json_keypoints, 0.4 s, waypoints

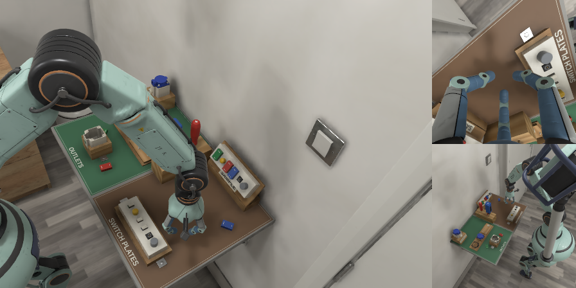R 433 -168 878, -1 0 -100, -52 86 0, 37, tips 0 -27 147, 23 13 147, -23 13 147. Base. Camera 164 -578 1776, 42 53 -74, 86 -49 14
{"arm": {"points": [433.9, -167.9, 997.6, 447.8, -192.3, 877.5, 418.3, -143.4, 877.7], "thumb": [0.0, -26.8, 146.7], "index": [22.6, 12.9, 147.0], "middle": [-23.3, 13.4, 146.9]}, "base": [0.0, 0.0, 0.000]}

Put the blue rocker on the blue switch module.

{"arm": {"points": [563.3, -171.7, 974.6, 582.1, -193.9, 854.6, 543.8, -150.4, 854.6], "thumb": [0.0, -26.8, 147.0], "index": [22.8, 13.0, 147.0], "middle": [-23.6, 13.5, 147.0]}}
